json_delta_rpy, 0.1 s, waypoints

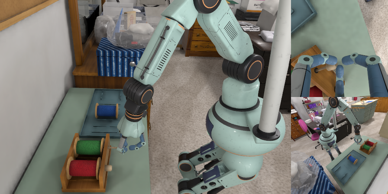R 381 294 54, 14 3 -99, -64 77 -7, 13, tips 0 -14 133, 12 7 133, -12 8 132. Camera 259 894 659, 9 -85 -52, -99 -13 5

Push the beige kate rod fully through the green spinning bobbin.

{"arm": {"position": {"x": 4.4, "y": 0.3, "z": -0.9}, "rotation": {"roll": -0.2, "pitch": 0.3, "yaw": 0.0}, "thumb": {"thumb_x": 0.0, "thumb_y": 0.6, "thumb_z": -0.2}, "index": {"index_x": 0.2, "index_y": 0.2, "index_z": 0.2}, "middle": {"middle_x": 0.1, "middle_y": -2.0, "middle_z": 0.4}}}
